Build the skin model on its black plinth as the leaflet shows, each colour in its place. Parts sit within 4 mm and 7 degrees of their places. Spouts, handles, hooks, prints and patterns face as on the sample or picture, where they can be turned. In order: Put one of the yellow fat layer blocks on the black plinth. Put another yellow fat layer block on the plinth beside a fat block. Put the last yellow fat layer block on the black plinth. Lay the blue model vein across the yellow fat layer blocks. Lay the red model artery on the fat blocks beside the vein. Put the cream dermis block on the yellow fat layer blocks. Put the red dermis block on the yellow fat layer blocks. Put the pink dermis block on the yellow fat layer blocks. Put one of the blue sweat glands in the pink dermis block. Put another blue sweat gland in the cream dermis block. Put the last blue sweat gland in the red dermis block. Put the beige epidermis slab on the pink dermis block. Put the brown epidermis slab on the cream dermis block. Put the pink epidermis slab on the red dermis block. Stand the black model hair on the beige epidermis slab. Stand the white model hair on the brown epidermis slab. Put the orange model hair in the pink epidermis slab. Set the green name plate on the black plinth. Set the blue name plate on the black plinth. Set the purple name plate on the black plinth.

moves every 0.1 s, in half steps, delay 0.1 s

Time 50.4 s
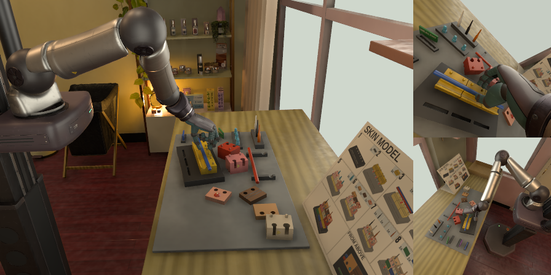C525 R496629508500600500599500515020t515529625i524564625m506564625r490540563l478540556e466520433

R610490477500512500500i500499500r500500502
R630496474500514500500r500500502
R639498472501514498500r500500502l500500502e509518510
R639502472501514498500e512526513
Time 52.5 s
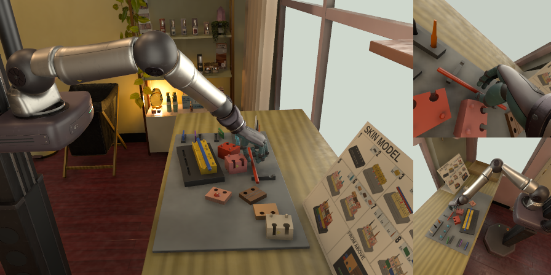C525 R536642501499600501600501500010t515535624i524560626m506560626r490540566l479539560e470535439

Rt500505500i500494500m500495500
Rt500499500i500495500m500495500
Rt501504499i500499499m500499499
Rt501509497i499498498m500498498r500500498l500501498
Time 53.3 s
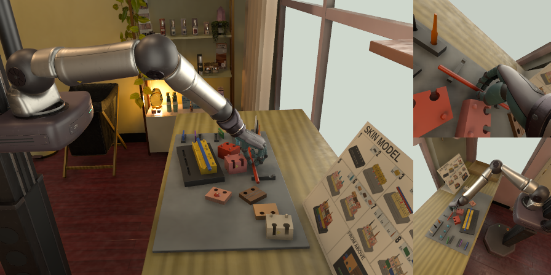C525 R536643501499600501600501500006t515537624i524557625m506558625r490540563l479539556e471536439

R498472499l500500498
R494456500499498498500t501509498r500500497l500500498e493472487
R480438501499498496500t500502500i500499500m500499499e489460482
R457430503500496494500t500501500i500499500r500501498l500501499
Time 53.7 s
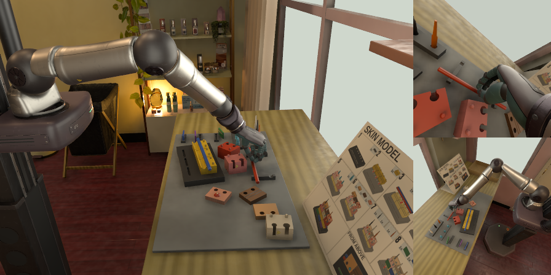C525 R536638501500600500600500501000t515544622i523554624m506554624r490540560l479539554e470532438

R430432508500492492500t500498502i500499501m501498501r500500506l500500506
R434454507500492492500t500499502i500498501m501498502
R454476506i500497501m500497501
Ri500499500m500499500
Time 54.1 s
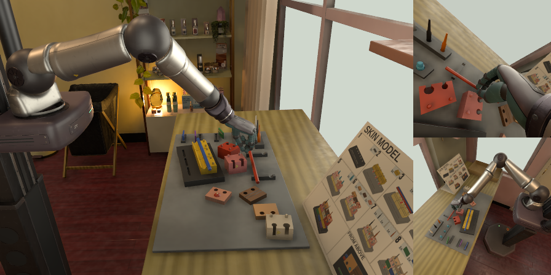C525 R527630502504600500600496504000t515542624i524554626m507553625r490540565l479539559e467525435

Rt500506498i499496498m500497498r500501499l500500499
Rt501511496i499494497m500495497r500500497l500500497
Rl501500497
R499496498t501506498i499497499m499497499r500500498
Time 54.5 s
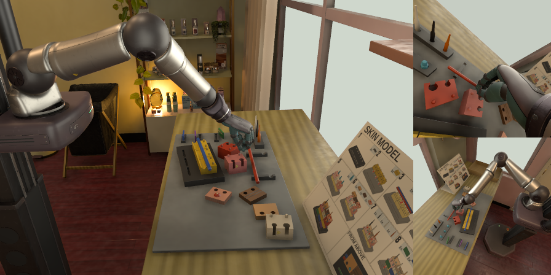C525 R526629502505600500600495505000t515544624i524551625m507552625r490540563l479539557e467524434

R505492497499500504500t500499499i500502500m500502500r499500500l501500500
R517492495499502513500t500490500i500509501m500509500r500500502l500500502
R533496493498504523500t500485501i501511501m500511501
R546506492500504531500i500511500m500511500r500500502
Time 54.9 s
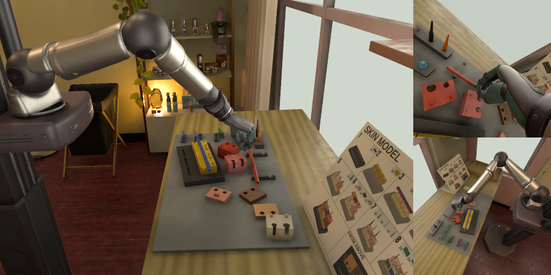C525 R528629502499600500600501504008t515536624i524559626m506559625r490540564l479539558e467523436

R552520493500504533500r500500502l500500501
R546532494500504531500m500503500
R532540496500504523500
R518540497500502515500
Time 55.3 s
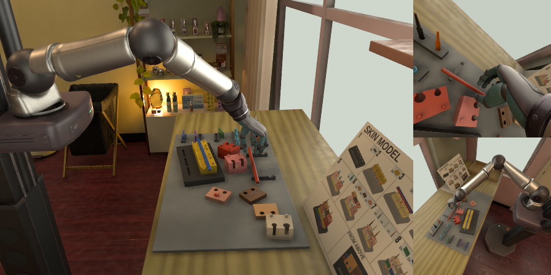C525 R535632501484599500599516502021t515529625i524565625m506565625r490540566l479539559e469527438

R507532496
R501522498
hold
hold
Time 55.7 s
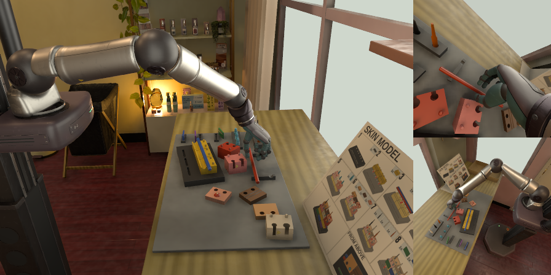C525 R536637501479598500598521501022t515529625i524565625m506565625r490540566l479539559e470533440

hold
hold
R499506498
R501514498502500499500
R502524499
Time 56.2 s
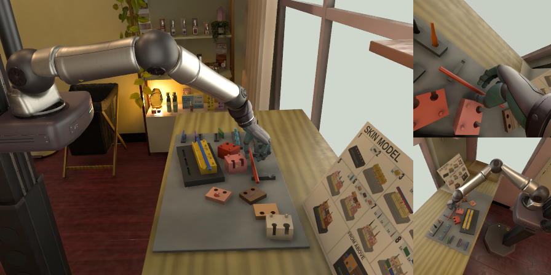C525 R536638501479598500598521501022t515529625i524565625m506565625r490540566l479539559e471535441

R502530499t500507499i500496500m500495500
R500528500
R499522498500500500500t500506500i500496500m500495500
R498514499t500503500i500496500m500495500
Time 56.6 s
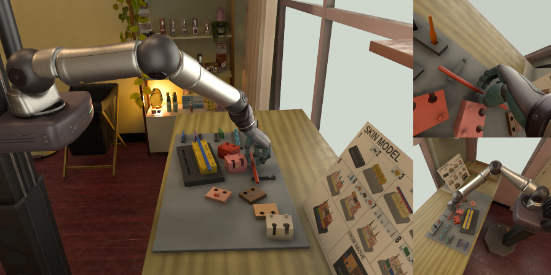C525 R537642501479598500598521501014t515533624i524562625m506562625r490540566l479539559e471537441

Rt500501500i500496500m500495500
Rt500498500i500496500m500495500
Ri500495500m500500499
Ri500495500m500501499
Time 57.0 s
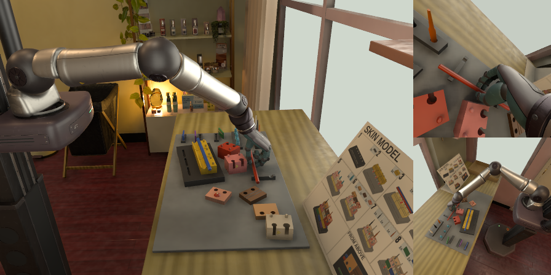C525 R537644501479598500598521501010t515533625i524558625m506557626r490540566l479539559e471538442

R498498499t500502499i500498500m500499499
R498492499t500507498i499499499m500496499r500500499
R498484499t501511497i498497498m500494498r500500497l500500498
R498470499t501513497i498495498m499493498l501500497
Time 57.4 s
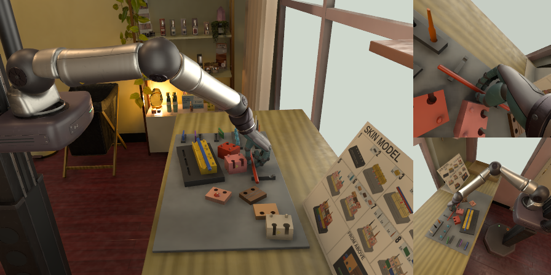C525 R537644501479598500598521501009t515533624i524557626m507557625r490540566l479539559e471538442

R493454498i499494498r500500497
R477438500501498496500t501511497r500500497l501501497
R455426503501496489500r500500497
R422430510501492481500m500494497r500500497l500500498e474412474
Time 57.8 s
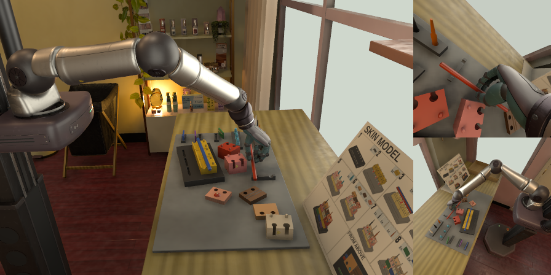C525 R536637501480598500598520502007t515534625i524557625m506556626r490540562l479540556e470531439

R392442514500488475500r500500497l500500498e471412475
R367464514501486471500e473432474
R352480518502484467500r500501498l500501498e480460472
R345492518505484464500e488492470
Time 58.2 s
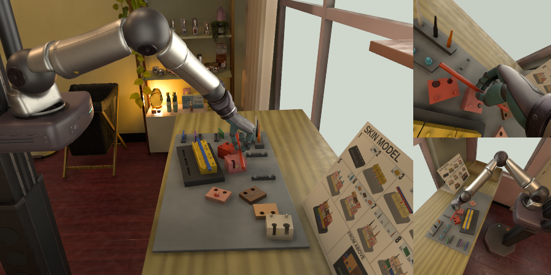C525 R523629503492600499599508507007t515534625i524556625m506556625r491540559l479540553e466520436

R345496522507484463500e499516471
R359496520508484467500r499501499l500501499e504530482
R379496519507486471500e509538496
R413504515505490480500
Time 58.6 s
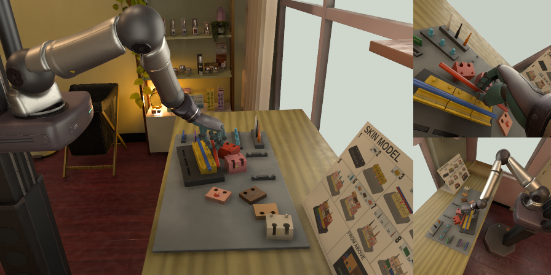C525 R497628506513599502598487516007t515534625i524556625m506556625r490541557l478541552e466522432

R442512509505494486500t500511496r500501499
R468518504
R484518500
R494512500
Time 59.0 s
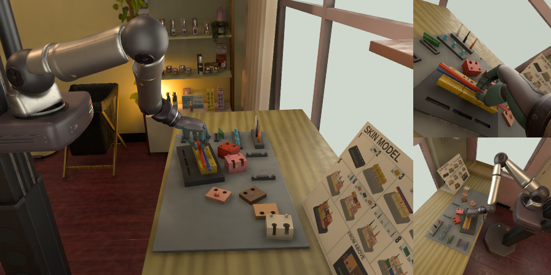C525 R489630508520598504596479519007t515534624i524556625m506556625r490542556l478542551e467527433

R498506499
hold
hold
hold
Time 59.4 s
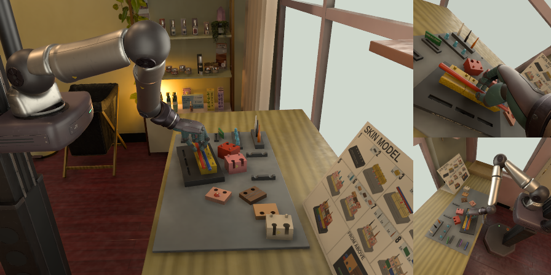C525 R488631508520598505596479519007t515534624i524556625m506556625r490542556l478542551e467528433

R498502499498496501500
R498506501496494499500
R500508500496494499500
R500510500498494499500t500509498i499496499m500495498r500501499
R498508501t500503499i500499499m500498499r500501500
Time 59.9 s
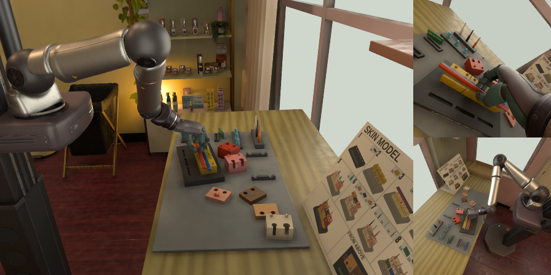C525 R489632508521598503595479522007t515534624i524556625m506556625r490542556l478542551e468528434

Rt500499500i500501500m500501500r500499500
Rt500497500i500504500m500503500r500499500
R498498499t500496500i500505500m500505500
R498490499
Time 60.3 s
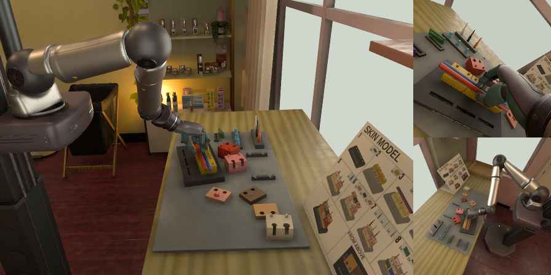C525 R488633508521598503595479523014t515530624i524559625m507558625r490541556l478542551e468529434

R499480496t500499500i500504500m500505500r500500502l500499501
R505470488498496501500
R514464474498490501500t500497500i500506500m500507500r500499506l500498505e477454467
R529470451497482503500t500484500i500517500m500517500r500499504l500499504e464446441
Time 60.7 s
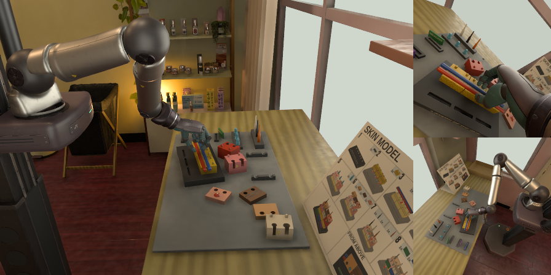C525 R489629507520598503595479525020t515529624i524564625m507564625r490541559l478540553e466524432

R543480427495472503500t500479500i500520500m500519500e451444422
R559490400493462504500i500517500m500517500r500500502l501500502e437444409
R569496383491456504500r500500502e430448405
R574498371491452504500r500500502
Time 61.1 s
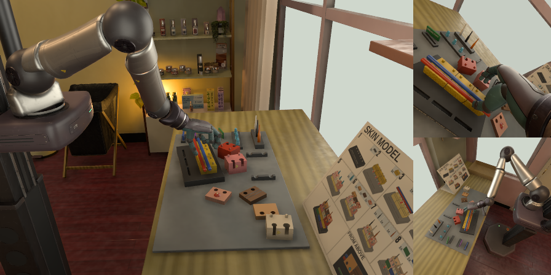C525 R498627494518598503589482542061t515509624i524585625m507585625r490540563l479539557e458515419

R575498367488452503500r500500502l500500502
R575498367488450503500r500500502
R573498367488450503500r500500502
R573500367488450501500l500500501
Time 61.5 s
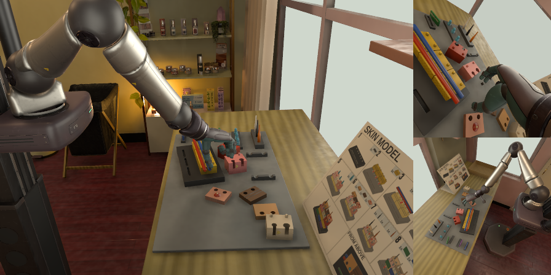C525 R510627474516599502575487565063t515508624i524586625m507586625r490540565l478539559e448513407

R573500367488450501500
R573500367487450499500
R573500367487450499500e482566453
R573498367489450499500e494568469
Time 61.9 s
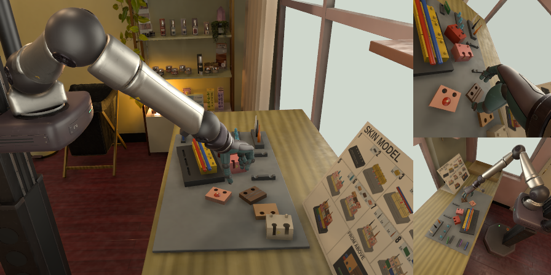C525 R522627453516599499554492584063t515508624i524586625m507586625r490540566l478539559e442521396

R573498369489452499500e508574483
R574498371491452496500e522582496
R572500374490452494500
R563502384491456496500
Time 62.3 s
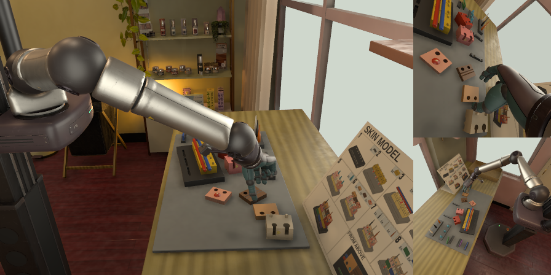C525 R535627432518598498530496595063t515508624i524586625m507586625r490540566l478539559e444533395

R553508401491462496500
R537518428493472498500
R523528455495482497500
R510530477
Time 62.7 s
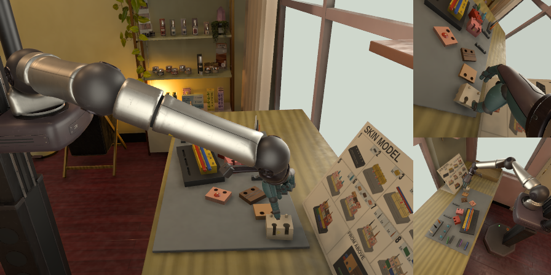C525 R542630419520598498513499599063t515508624i524586625m507586625r490540566l478539559e451544400

R504524491
R499514496
hold
R498502501
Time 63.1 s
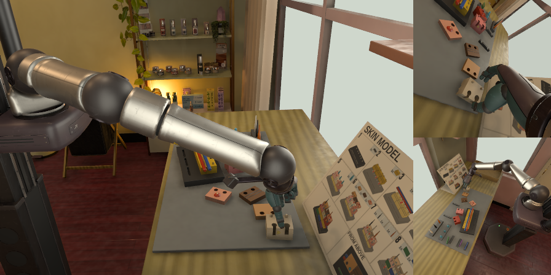C525 R543633417521598498511500599063t515508624i524586625m507586625r490540566l478539559e452547401

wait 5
R499498502
R499498504
hold
hold
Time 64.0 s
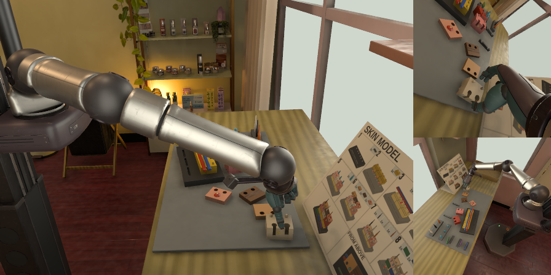C525 R543633418521598498511500599063t515508624i524586625m507586625r490540566l478539559e452548401

hold
hold
R497504503
R497510503
R495524503
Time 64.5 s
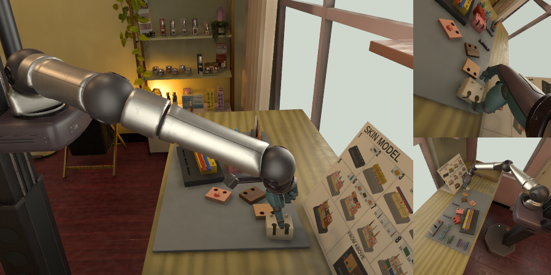C525 R543634418521598498511500599063t515508624i524586625m507586625r490540566l478539559e452548401

R497534503500498500500
R497540503
R497538503t500505500i500495500m500495500
R497530503
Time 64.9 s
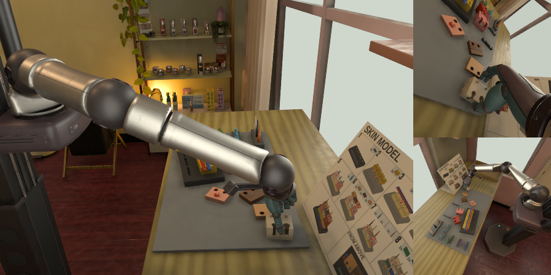C525 R543639418520598498510500599063t515508624i524586625m507586625r490540566l478539559e453551402

R499520502t500505500i500495500m500495500
R498512501t500504500i500495500m500495500
Rt500504500i500495500m500495500
Rt500499500i500495500m500495500
